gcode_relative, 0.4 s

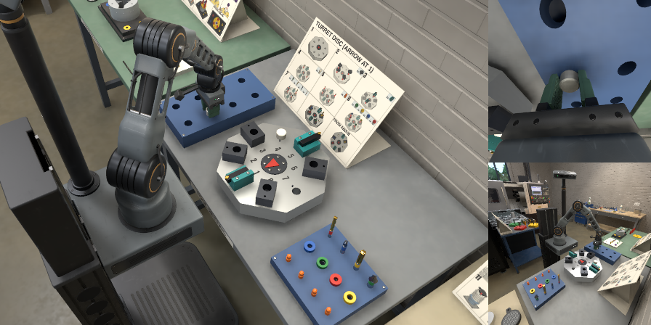R 400 255 74, 0 0 -100, 1 100 0, 29. Base. Camera -91 -718 1153, 34 52 -78, 85 -52 2

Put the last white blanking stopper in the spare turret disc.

G91 G1 X0.0 Y-0.1 Z14.9 A0.0 B0.0 C0.0 S0.0
